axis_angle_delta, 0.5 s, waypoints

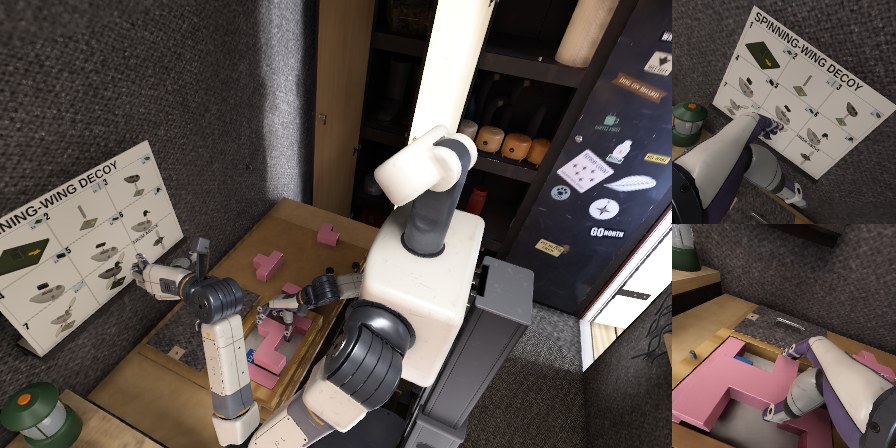R 401 -15 857, 13 38 -92, 99 -3 13, 80, tips 15 -1 125, 23 96 127, 6 92 125, -10 43 56, -22 42 51. L 559 135 1221, 60 -72 -36, -77 -64 -3, 96, tips 15 12 123, 21 -106 124, 4 -106 125, -13 -107 122, -28 -104 102. Base. Camera 16 535 1841, 27 -71 -65, -91 -41 7

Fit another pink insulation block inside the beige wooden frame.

right position: 0.0 0.1 -1.0; rotation: 0.37 -0.39 0.85 2.6; gripper: 6.5; thumb: 0.0 1.3 0.1; index: 0.0 0.0 0.0; middle: 0.0 -1.1 -0.1; ring: 0.0 -0.1 0.0; little: 0.0 0.0 0.0
left position: 0.0 0.0 0.0
